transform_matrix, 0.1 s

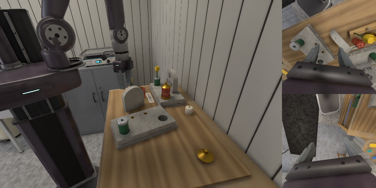R 345 -56 348, 0 0 -100, 0 100 0, 94. L 72 417 198, -1 0 -100, -61 79 0, 61. Base. Camera 635 205 460, -78 41 -48, 50 87 -7
right matrix: -1.000 0.000 -0.003 0.345 0.000 1.000 -0.002 -0.056 0.003 -0.002 -1.000 0.348; gripper: 0.094
left matrix: -0.790 -0.613 -0.007 0.072 -0.613 0.790 0.000 0.417 0.005 0.004 -1.000 0.198; gripper: 0.061
base: 0.000 0.000 0.000

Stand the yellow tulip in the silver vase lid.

right matrix: -1.000 0.000 -0.001 0.345 0.000 1.000 -0.002 -0.056 0.001 -0.002 -1.000 0.348
left matrix: -0.790 -0.613 -0.001 0.040 -0.613 0.790 -0.004 0.441 0.003 -0.002 -1.000 0.206; gripper: 0.058
